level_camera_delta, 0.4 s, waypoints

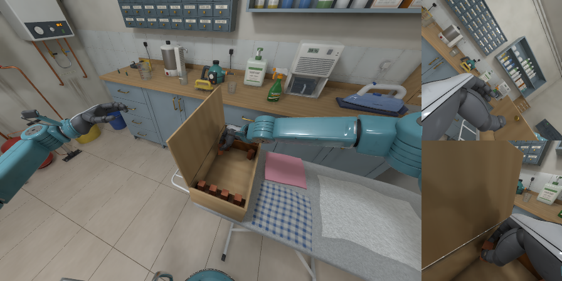R 46 422 423, -49 87 -2, -5 -1 100, 9, tips 15 30 124, 15 62 125, 7 45 63. L -309 250 402, 98 -13 -13, -13 0 -99, 47, tips 15 -16 124, 21 -78 126, 4 -78 125. Base. Head 6 43. Camera 1397, 0 68 73, 100 0 0

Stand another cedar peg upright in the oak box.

R508474519499511500491t501510497i502491498m500500500 L500500500499500498501t500500500i500499500m500500500 B500500500
